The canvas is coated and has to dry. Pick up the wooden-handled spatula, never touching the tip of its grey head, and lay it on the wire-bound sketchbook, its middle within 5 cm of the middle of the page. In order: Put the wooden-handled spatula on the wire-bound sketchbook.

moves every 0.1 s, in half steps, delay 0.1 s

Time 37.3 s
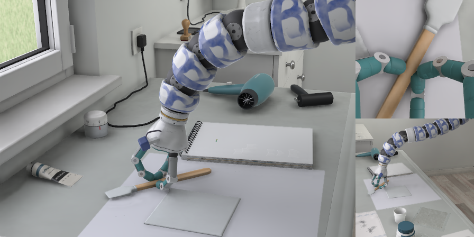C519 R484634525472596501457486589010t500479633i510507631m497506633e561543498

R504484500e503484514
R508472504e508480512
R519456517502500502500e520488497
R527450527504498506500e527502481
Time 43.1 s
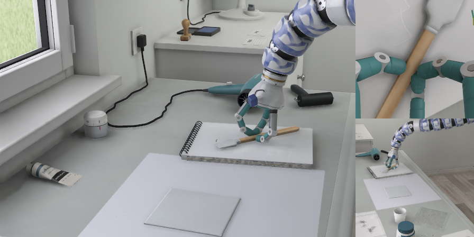C519 R545631580472596501457487589010t500480633i510507632m497506633e605539532

Rt500509495i493495494m508492491
R502496498t500502498i502500498m496499497
R502494498t500494499i513506500m483506499
Rt500490501i516508501m478509500
R502494498t500489501i515508502m479509500
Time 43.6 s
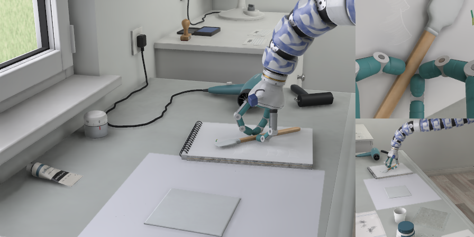C519 R545631580472596501457486589020t500477632i515509631m490509631e605539531

R502492498t500494501i508504501m487505500
R502480498m495502500
R502464500t500501500m499500501
R498442504502500502500t500501499
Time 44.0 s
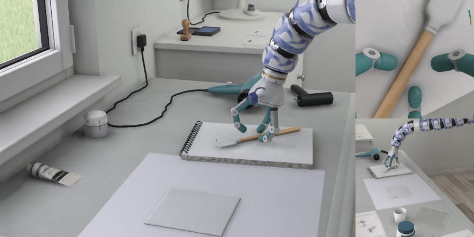C519 R545630580472596501457486589045t500469633i526515632m474515632e605539531

R492426508504500502500
R489420514504500504500
R483420519504500504500
R483434521504500504500
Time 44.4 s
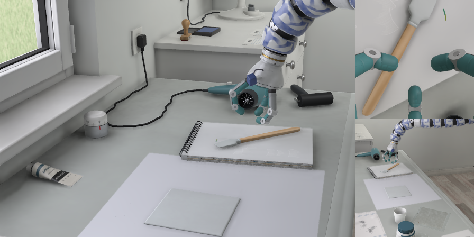C519 R543617583471596503457484589044t500470633i526515632m474515633e604533530

R483450521
R489470514
hold
hold
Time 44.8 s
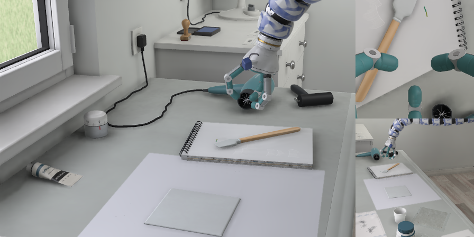C519 R540610586470595505457482589044t500470632i526515632m474515633e603528531

hold
R502496498
hold
hold
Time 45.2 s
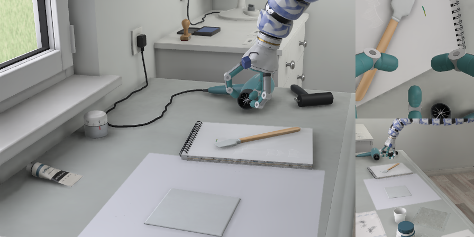C519 R540609586470595505457482589044t500470632i526515632m474515633e603528532

hold
R502498498
hold
hold
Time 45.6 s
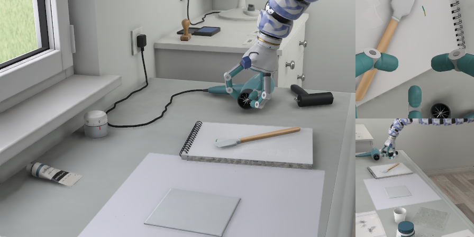C519 R540609586470595505457482589044t500470632i526515632m474515633e603528532

done
